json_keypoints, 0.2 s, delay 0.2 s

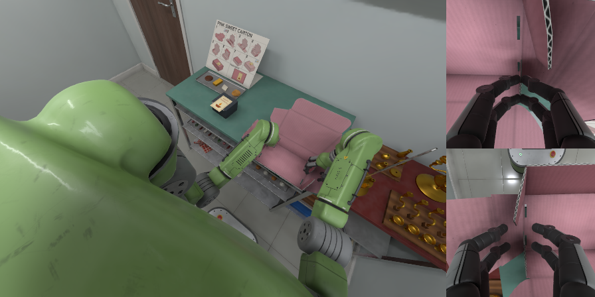R 526 -128 876, 0 0 -100, -2 100 0, 39, tips 18 -29 147, 18 27 146, -18 26 146, -18 -27 147. L 555 125 872, 55 1 -84, -2 100 0, 0, tips 19 7 147, 18 -7 146, -18 -5 144, -18 4 144. Base. Camera 81 41 1511, 38 31 -87, 64 -77 0
{"right": {"points": [526.4, -128.3, 995.6, 526.9, -157.9, 875.5, 525.6, -98.4, 875.6], "thumb": [18.3, -28.6, 146.5], "index": [18.4, 26.9, 146.4], "middle": [-18.4, 26.4, 146.3], "ring": [-18.4, -26.7, 146.8]}, "left": {"points": [489.0, 124.1, 971.8, 554.8, 135.1, 871.5, 555.1, 115.1, 871.6], "thumb": [18.5, 7.2, 146.9], "index": [18.4, -7.3, 146.4], "middle": [-18.4, -5.1, 144.1], "ring": [-18.4, 3.6, 144.4]}, "base": [0.0, 0.0, 0.000]}

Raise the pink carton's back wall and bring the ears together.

{"right": {"points": [527.0, -124.8, 969.0, 527.8, -148.7, 849.1, 526.7, -101.4, 848.9], "thumb": [18.3, -21.9, 147.0], "index": [18.4, 19.3, 147.1], "middle": [-18.4, 19.2, 147.0], "ring": [-18.4, -19.9, 146.9]}, "left": {"points": [492.0, 124.7, 962.4, 555.2, 136.0, 860.5, 555.6, 116.0, 860.5], "thumb": [18.5, -1.3, 142.9], "index": [18.4, 4.6, 141.4], "middle": [-18.4, 3.0, 141.6], "ring": [-18.4, -4.3, 141.5]}, "base": [0.1, 0.0, 0.000]}
